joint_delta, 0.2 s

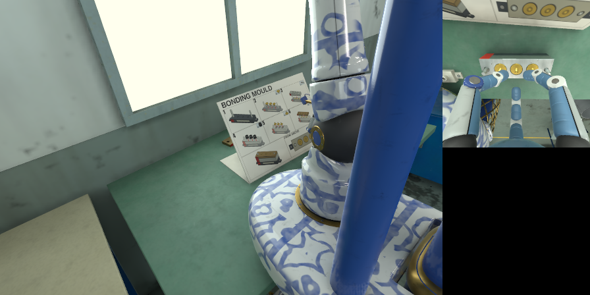R joints 27 20 -31 132 20 32 47, 252 -266 937, 0 1 -100, -50 -87 -1, 30, tips 0 -24 147, 19 11 146, -20 11 146. Torso joints 577. Base. Camera -137 398 1375, 72 -46 -52, -59 -79 -12

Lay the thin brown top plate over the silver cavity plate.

R448457482452437581540532t500483500i516509500m485509500 B500500500
